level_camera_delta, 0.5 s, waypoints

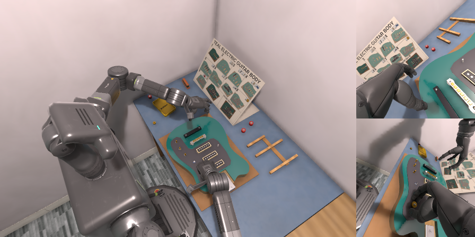R 31 1000 324, 0 100 -1, -29 1 96, 22, tips 15 29 124, 24 65 125, 6 66 125, -10 40 65, -21 39 60. L 26 932 620, 0 100 0, -90 0 -43, 79, tips 16 2 125, 21 -92 126, 4 -92 126, -16 -136 106, -28 -60 108. Base. Camera 1890, -7 84 54, 100 9 0

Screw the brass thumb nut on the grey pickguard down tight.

R501500502501380501501t500500500i500501500m500500500r500500501l500500500 L500500500500500500499t500500500m500500500r500500500l500499500 B500500500
